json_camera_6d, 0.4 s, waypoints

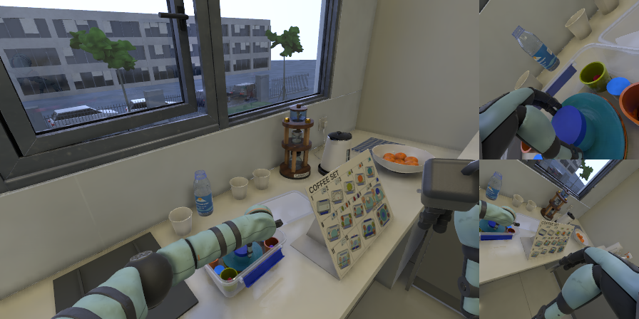R 194 91 211, 6 90 43, 38 -41 83, 81, tips 13 -10 103, 18 89 104, 3 90 105. L 7 287 740, 5 89 45, 65 31 -69, 64, tips 11 -1 104, 18 -78 105, 3 -77 106. Base. Camera 1395, -5 -90 -43
{"right": {"position": [0.194, 0.091, 0.211], "rotation": [-0.924, -0.115, 0.364, 0.377, -0.414, 0.828], "gripper": 0.081, "thumb": [0.013, -0.010, 0.103], "index": [0.018, 0.089, 0.104], "middle": [0.003, 0.090, 0.105]}, "left": {"position": [0.007, 0.287, 0.740], "rotation": [0.758, -0.325, 0.566, 0.650, 0.311, -0.693], "gripper": 0.064, "thumb": [0.011, -0.001, 0.104], "index": [0.018, -0.078, 0.105], "middle": [0.003, -0.077, 0.106]}, "base": [0.000, 0.000, 0.000]}

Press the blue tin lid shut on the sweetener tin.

{"right": {"position": [0.195, 0.091, 0.211], "rotation": [-0.925, -0.119, 0.362, 0.378, -0.414, 0.828], "gripper": 0.081, "thumb": [0.013, -0.010, 0.103], "index": [0.018, 0.089, 0.104], "middle": [0.003, 0.090, 0.105]}, "left": {"position": [0.007, 0.282, 0.737], "rotation": [0.758, -0.325, 0.566, 0.650, 0.311, -0.693], "gripper": 0.067, "thumb": [0.012, 0.002, 0.104], "index": [0.017, -0.078, 0.105], "middle": [0.003, -0.080, 0.106]}, "base": [0.000, -0.001, 0.001]}
